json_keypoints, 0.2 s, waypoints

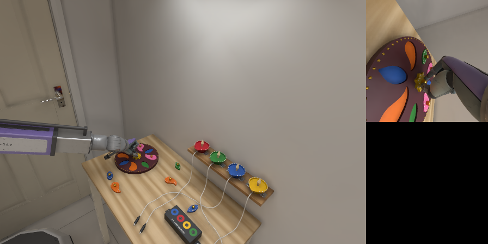R 724 -126 38, 51 -26 -82, 46 89 0, 0, tips 15 39 121, 16 61 122, 7 32 70, -8 28 64, -17 31 56. Base. Camera 293 -934 825, 59 61 -53, 75 -66 8
{"arm": {"points": [663.1, -94.7, 135.7, 719.8, -135.2, 37.6, 728.9, -117.4, 37.6], "thumb": [15.0, 39.0, 121.4], "index": [15.9, 61.3, 122.0], "middle": [6.9, 32.3, 70.0], "ring": [-8.2, 28.4, 64.3], "little": [-17.3, 31.2, 56.4]}, "base": [0.0, 0.0, 0.000]}

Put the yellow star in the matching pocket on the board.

{"arm": {"points": [663.7, -94.4, 132.9, 720.4, -135.1, 34.7, 729.7, -117.0, 34.7], "thumb": [17.1, 52.6, 116.1], "index": [17.8, 47.7, 118.1], "middle": [6.9, 32.2, 69.7], "ring": [-7.8, 28.4, 63.6], "little": [-16.7, 31.3, 57.1]}}
